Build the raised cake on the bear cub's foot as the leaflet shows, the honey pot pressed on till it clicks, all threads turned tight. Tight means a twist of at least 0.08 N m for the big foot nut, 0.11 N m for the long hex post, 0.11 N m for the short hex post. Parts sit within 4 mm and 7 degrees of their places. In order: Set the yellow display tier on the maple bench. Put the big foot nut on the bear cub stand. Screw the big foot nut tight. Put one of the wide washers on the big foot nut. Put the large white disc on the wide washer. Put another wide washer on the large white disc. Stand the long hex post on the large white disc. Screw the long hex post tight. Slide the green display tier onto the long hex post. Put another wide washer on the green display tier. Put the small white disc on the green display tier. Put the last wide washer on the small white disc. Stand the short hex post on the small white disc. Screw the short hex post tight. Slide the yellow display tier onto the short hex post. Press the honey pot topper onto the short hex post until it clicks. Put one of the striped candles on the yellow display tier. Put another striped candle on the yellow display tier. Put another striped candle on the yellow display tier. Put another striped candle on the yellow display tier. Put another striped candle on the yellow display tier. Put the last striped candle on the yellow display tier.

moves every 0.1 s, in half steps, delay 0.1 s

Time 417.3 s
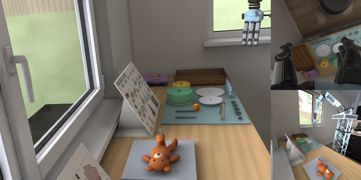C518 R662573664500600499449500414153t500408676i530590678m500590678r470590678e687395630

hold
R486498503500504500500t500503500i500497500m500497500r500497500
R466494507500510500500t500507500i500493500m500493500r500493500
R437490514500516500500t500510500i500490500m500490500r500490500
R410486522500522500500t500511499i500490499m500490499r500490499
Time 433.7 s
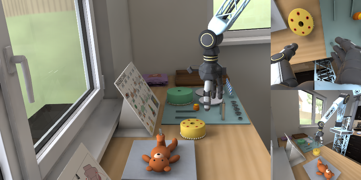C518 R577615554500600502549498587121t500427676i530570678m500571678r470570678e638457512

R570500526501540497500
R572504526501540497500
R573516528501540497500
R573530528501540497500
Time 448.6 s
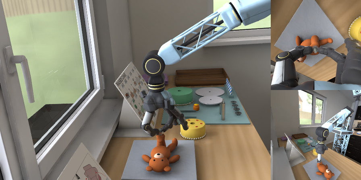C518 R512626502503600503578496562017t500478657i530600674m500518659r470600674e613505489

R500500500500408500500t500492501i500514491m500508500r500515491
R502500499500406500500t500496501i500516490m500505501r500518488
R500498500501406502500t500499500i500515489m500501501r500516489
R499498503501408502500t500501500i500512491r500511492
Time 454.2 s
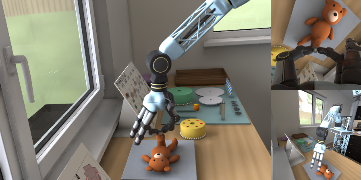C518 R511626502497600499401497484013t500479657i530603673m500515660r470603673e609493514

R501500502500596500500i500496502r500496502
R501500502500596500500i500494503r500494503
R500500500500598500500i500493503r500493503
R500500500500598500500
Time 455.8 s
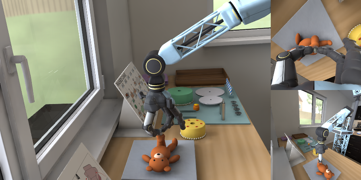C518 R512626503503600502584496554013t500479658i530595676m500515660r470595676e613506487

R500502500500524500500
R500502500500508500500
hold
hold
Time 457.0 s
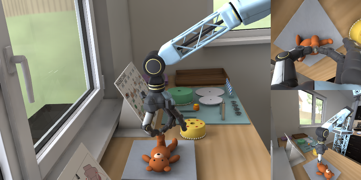C518 R512626502503600502573496568018t500477657i530595676m500518660r470595676e613505489

R499500503500406500500t500491501i500517491m500509499r500517491
R500500500500404500500t500495500i500517491m500506500r500523486
R499498503501404502500t500501500i500516490m500501500r500516489
R498498501501404502500i500514489r500510492
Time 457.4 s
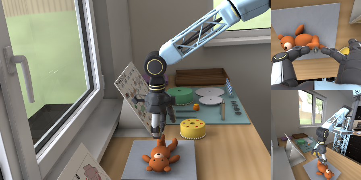C518 R511626503501600504513496599033t500470658i530613666m500526660r470617663e612501494

R500500500500406500500i500511491r500505496
R500498500500406500500i500507494r500507494
R498498501500406500500r500508493
R500498500500404500500r500505496
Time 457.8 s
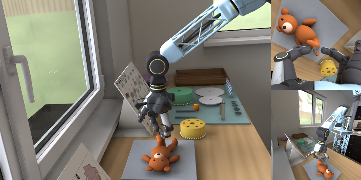C518 R511626503498600503447496585030t500473658i530624658m500525660r470622660e611497500

R500500500500404500500i500501499r500503497
R500498500500406500500e497486536
R500500500500406500500
R499500498500406500500
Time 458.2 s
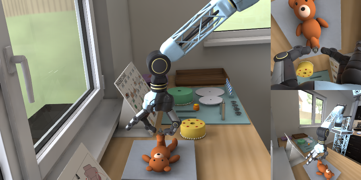C518 R511626502497600502405497531030t500473658i530624657m500525660r470624657e610494508

R500500500500404500500
R500498500500404500500
R500498500500406500500
R500498500498406501500
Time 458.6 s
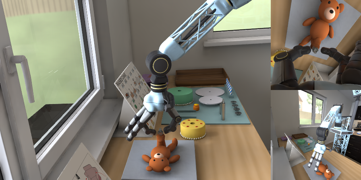C518 R511626502497600500407497463029t500473658i530625657m500525660r470625657e608493517

R500500500498406501500
R501500502500406500500
R502500499500404500500
R502500499500404500500e492508535
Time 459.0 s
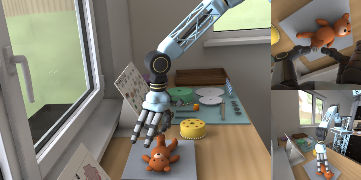C518 R511626501498600497452497412029t500473658i530625657m500525660r470625657e607494527

R503500501500406500500
R502500499500406500500
R501500502500406500500
R501500502500404500500
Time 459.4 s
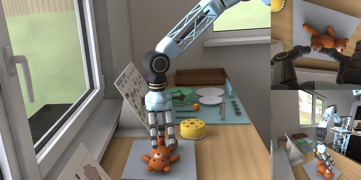C518 R511626502501600497519497402029t500473658i530625657m500525660r470625657e605496534

R501500502500404500500
R503500501500406500500
R503500501500416500500
R503500501500434500500
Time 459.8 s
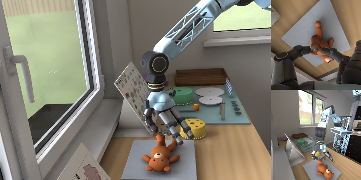C518 R512626502503600498576496435029t500473658i530625657m500525660r470625657e603499541

R500500500500458500500
R500500500500482500500
R500500500
hold
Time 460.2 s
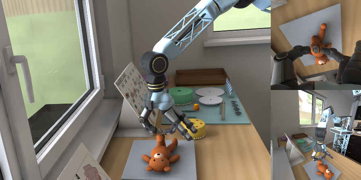C518 R512626502503600498587496451029t500473658i530625657m500525660r470625657e603501542

hold
R502500499500502500500t500503500m500497500
R501498497500504500500t500505500m500495500
R501498497500506500500
R501498497500506500500t500504500m500495500
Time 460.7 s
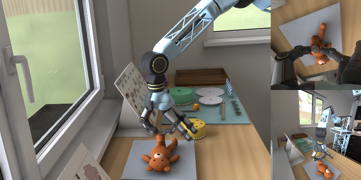C518 R512626501503600498586496449022t500476658i530625657m500521660r470625657e603500542

R502500499500506500500t500503500m500495500
R500500500500506500500t500498499m500495500
R500500500500506500500t500498499m500495500
R500500500500510500500t500500499m500500501
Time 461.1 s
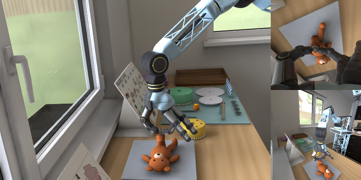C518 R512626501503600498583496445017t500476658i530625657m500517660r470625657e603500541

R500500500500526500500t500503499i500498502m500497498r500498502
R500500500500546500500t500506498i500494505m500493496r500493506
R500500500500568500500t500508497i500493506m500489494
R500498500500584500500i500492506m500490495r500492506
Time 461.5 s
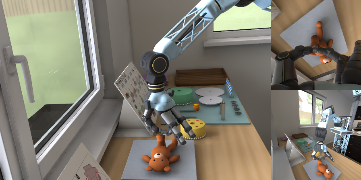C518 R512626501503600497563496422014t500478657i530620661m500515659r470620661e604499539

R500498500500594500500t500507497i500492506m500489495r500492506
R500500500500596500500t500507497i500492506r500492506
R500498500498596501500i500492505r500492505
R500498500498596501500i500492505r500492505e509484458
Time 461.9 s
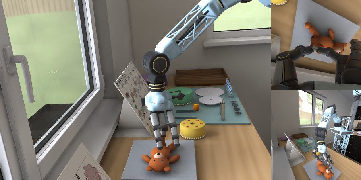C518 R511626501500600496499496400013t500478657i530611667m500515659r470611668e605495533

R500500500500598500500i500492505r500492505
R500500500500600500500t500507497i500492505r500492505
R500500500500600500500i500492505r500492505
R502500499500598500500i500492504r500494503
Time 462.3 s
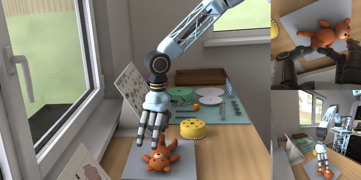C518 R511626502498600497433496426013t500479658i530601673m500515660r470601674e607493524

R502500499500598500500
R502500499500596500500
R502500499500596500500i500497501r500497501
R502500499500594500500
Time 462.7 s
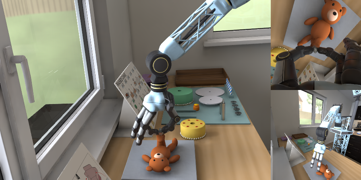C518 R511626502497600500401497487013t500479658i530596676m500515660r470597675e609493515

R502500499500594500500
R501500497500594500500
R501500497500594500500
R501500497500594500500
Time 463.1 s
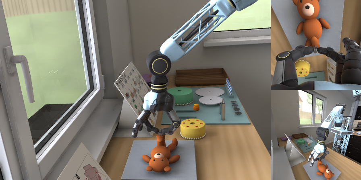C518 R511626503497600502415497552013t500479658i530594676m500515660r470595676e611494506

R501500497500596500500
R501500497500596500500e506520455
R501500497500594500500
R499500498500594500500
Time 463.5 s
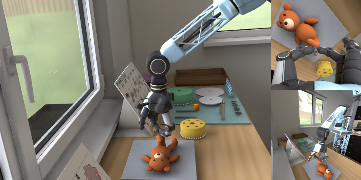C518 R511626503499600503468496595013t500479658i530594676m500515660r470595676e612498498

R501502497500594500500
R501502497499594498500
R501502497499594498500
R500502500500594500500
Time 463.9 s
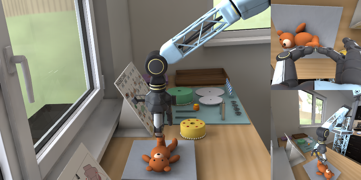C518 R512626503501600503535497594013t500480657i530594676m500515660r470595676e612502492

R502502499500594500500e502524471
R502502499499594498500
R501504497499580498500
R500504500500560500500
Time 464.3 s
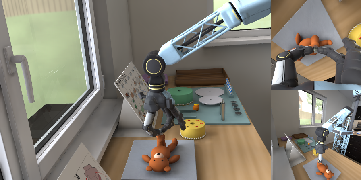C518 R512626502503600502585497553013t500480657i530594676m500515660r470595676e613506487

R500502500500534500500
hold
hold
Rm500490495
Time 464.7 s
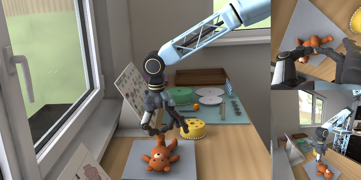C518 R512626502503600501592497539013t500480657i530594676m500515660r470595676e613507487

R500502500502494499500t500503499m500495498
R500502500500492500500t500499500m500499500
R500502500500488500500m500501500
R501502502500472500500
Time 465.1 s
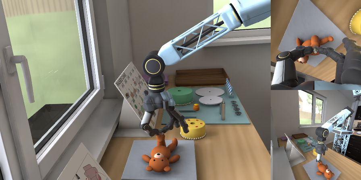C518 R512626502503600501590497544015t500479657i530594676m500516660r470595676e613506487

R500502500500452500500t500499500m500501500
R501502502500430500500t500498500m500502500
R501500502500414500500t500493500i500506497m500506500r500505497e499486513
R499500503500406500500t500491500i500516491m500509499r500516491
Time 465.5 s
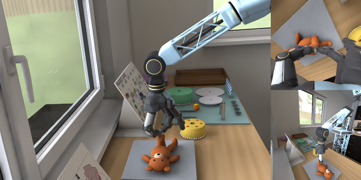C518 R512626503502600503561497579020t500476657i530595676m500519660r470596676e613504490

R500500500500406500500t500491500i500517491r500520488
R499498503501406502500t500498501i500516490m500503500r500519488
R498498501501404502500t500502500i500513491r500515489
R499498498500404500500i500512491
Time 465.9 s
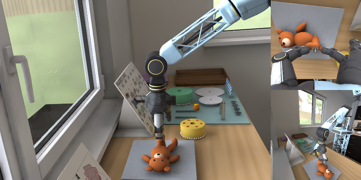C518 R511626503500600504496496600032t500471658i530614665m500526660r470618662e612500495

R500500500500406500500t500502500r500506495
R500498500501406502500i500506495
R500498500501404502500r500502498
R499498498500404500500
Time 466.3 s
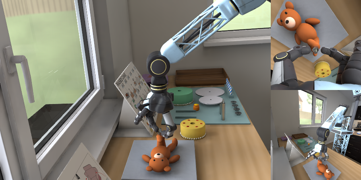C518 R511626502497600503433496574030t500472658i530623658m500525660r470624658e611496502

R498500501500406500500i500501499
R500500500500406500500
R500500500500406500500e495492536
R500498500500406500500
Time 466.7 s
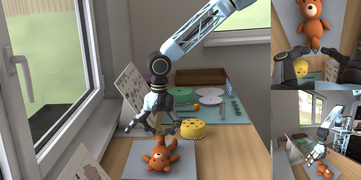C518 R511627502497600501401496514030t500472658i530624657m500525660r470624657e610493510

R500498500500404500500
R500498500500404500500
R502500499500406500500
R501500497500406500500
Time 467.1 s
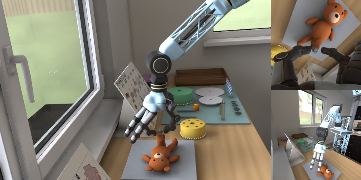C518 R511627502497600499415497448030t500472658i530624657m500525660r470624657e608493519

R502500499500406500500
R501500502500406500500
R503500501500406500500
R502500499500404500500
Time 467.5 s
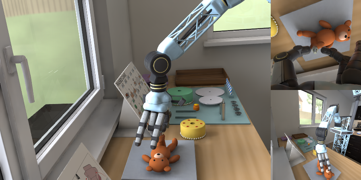C518 R511627501499600497468497405030t500472658i530624657m500525660r470624657e606494528

R502500499500404500500
R501500502500406500500
R503500501500406500500
R500500500500406500500
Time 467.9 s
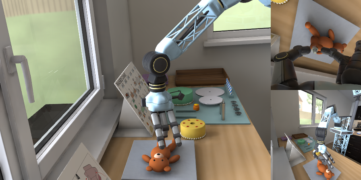C518 R512627501501600497536497407030t500472658i530624657m500525660r470624657e604497536

R501500502500406500500
R502500499500414500500
R503500501500434500500
R500498500500458500500
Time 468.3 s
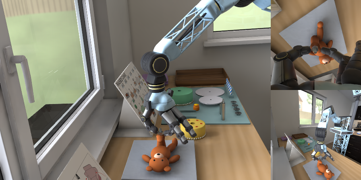C518 R512627501503600498582497444030t500472658i530624657m500525660r470624657e603500542

R500500500500482500500
hold
hold
hold
R501500502500502500500t500503500m500497500
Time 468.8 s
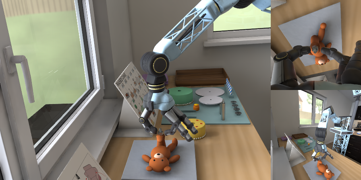C518 R512627501503600498587496450030t500472658i530624657m500525660r470624657e603501542

R501500502500504500500t500505500m500495500
R501500502500506500500m500495500
R500500500500508500500t500504500m500495500
R500498500500506500500t500503500m500495500
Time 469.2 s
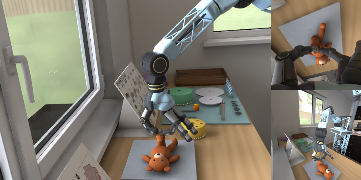C518 R512627501503600498585496447021t500477658i530624657m500520660r470624657e603500542

R500498500500506500500t500498500m500495500
R500500500500506500500m500495500
R502500499500510500500t500500499m500499500
R500500500500524500500t500503499i500498502m500496498r500499502
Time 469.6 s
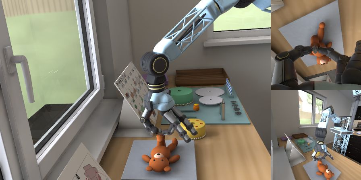C518 R512627501503600498582496443018t500476658i530624657m500516660r470624657e603500542

R500498500500544500500t500506497i500494505m500492495r500496504e505488481
R500500500500568500500t500508497i500493506m500489494r500493506
R500498500500586500500i500492506r500493506
R498498501498596501500t500507497i500492506m500489495r500492506
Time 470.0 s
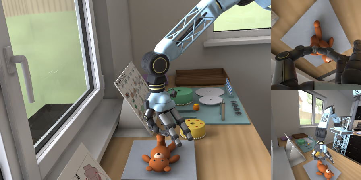C518 R512627501502600497549497413014t500478657i530618662m500515659r470619662e604498537

R498498501498596501500t500508497i500492506r500492506
R500498500500596500500i500492505r500492506
R500500500500596500500t500507497i500492505r500492505
R500500500500596500500i500492505r500492505
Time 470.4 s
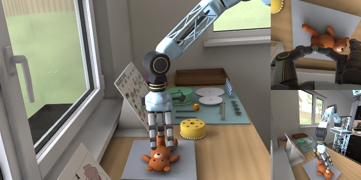C518 R511627501499600497481497402013t500479658i530608669m500515660r470610669e606495530

R500500500499594498500i500492505r500492505
R500500500499594498500i500492505r500492505
R500500500500596500500i500492504r500493504
R500498500500596500500r500496502
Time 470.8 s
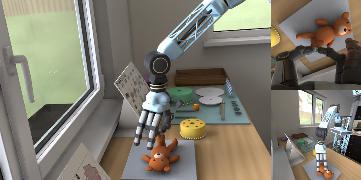C518 R511627502498600498423497437013t500479658i530599674m500515660r470600674e607493522

R500500500500596500500e512498448
R500500500500594500500i500497501r500499500
R502498499500594500500
R502500499500596500500r500498501
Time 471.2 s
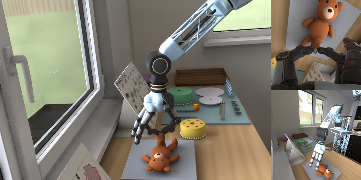C518 R511627502497600500400497501013t500479658i530595676m500515660r470598675e609494513

R502500499500596500500r500497501
R502500499500596500500
R502500499500596500500
R502500499500594500500
